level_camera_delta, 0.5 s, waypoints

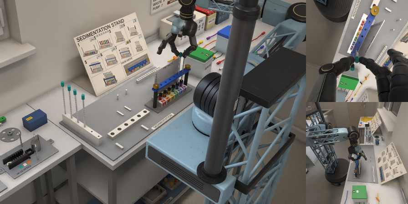R 184 926 1605, -2 100 -1, -94 -2 33, 10, tips 0 -18 175, 30 95 176, 0 15 178, -30 95 176. Camera 1952, 4 60 80, 100 -6 0

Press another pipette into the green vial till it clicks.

R485475485500500500517t500491500i500527483m500509500r500527483
